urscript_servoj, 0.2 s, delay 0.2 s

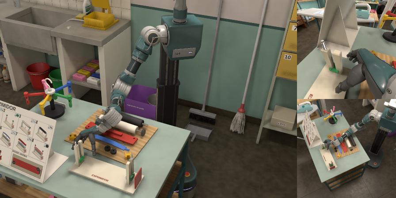R joints 12 33 12 82 -17 -87 120, 478 -597 65, 45 -32 -84, -60 -80 -2, 96, tips 15 -12 123, 21 105 124, 4 99 126, -13 97 123, -28 95 107. Torso joints 815. Base. Camera 1717 -585 1171, -81 20 -55, 23 97 2
servoj([0.2028, 0.5674, 0.2086, 1.4329, -0.2931, -1.5194, 2.1014])
rq_move(0)
set_thumb([0.015, -0.012, 0.123])
set_index([0.021, 0.105, 0.124])
set_middle([0.004, 0.099, 0.126])
set_ring([-0.013, 0.097, 0.123])
set_little([-0.028, 0.095, 0.107])
set_torso([0.815])
set_base([0.000, 0.000, 0.0000])

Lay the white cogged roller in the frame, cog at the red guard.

servoj([0.1889, 0.5784, 0.2174, 1.4609, -0.2720, -1.5165, 2.0714])
rq_move(33)
set_thumb([0.015, -0.003, 0.124])
set_index([0.021, 0.093, 0.126])
set_middle([0.004, 0.093, 0.126])
set_ring([-0.012, 0.095, 0.121])
set_little([-0.027, 0.086, 0.109])
set_base([0.000, 0.000, 0.0002])
